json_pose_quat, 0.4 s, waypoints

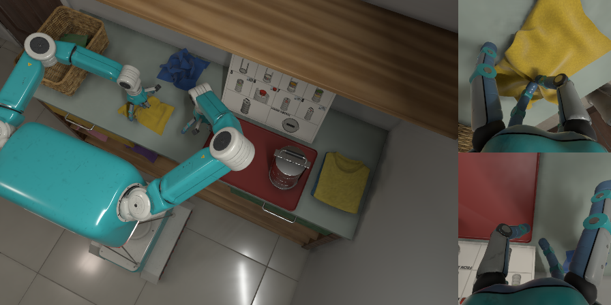R 429 -273 134, 0 -1 -100, 65 76 0, 24, tips 0 -19 123, 96 0 108, 0 19 123, -96 0 108. L 431 34 45, -1 1 -100, -13 -99 -1, 0, tips 0 10 121, 76 0 122, 0 -3 122, -76 0 121. Base. Camera -44 -583 1330, 31 14 -94, 40 -92 0
{"right": {"position": [0.429, -0.273, 0.134], "rotation": [0.003, 0.348, 0.937, -0.002], "gripper": 0.024, "thumb": [0.000, -0.019, 0.123], "index": [0.096, 0.000, 0.108], "middle": [0.000, 0.019, 0.123], "ring": [-0.096, 0.000, 0.108]}, "left": {"position": [0.431, 0.034, 0.045], "rotation": [0.005, -0.998, 0.063, 0.003], "gripper": 0.000, "thumb": [0.000, 0.010, 0.121], "index": [0.076, 0.000, 0.122], "middle": [0.000, -0.003, 0.122], "ring": [-0.076, 0.000, 0.121]}, "base": [0.000, 0.000, 0.000]}

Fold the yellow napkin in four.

{"right": {"position": [0.429, -0.274, 0.134], "index": [0.096, 0.000, 0.109]}, "left": {"position": [0.430, 0.034, 0.060], "thumb": [0.000, -0.012, 0.104], "index": [0.075, 0.000, 0.122], "middle": [0.000, 0.029, 0.091]}}
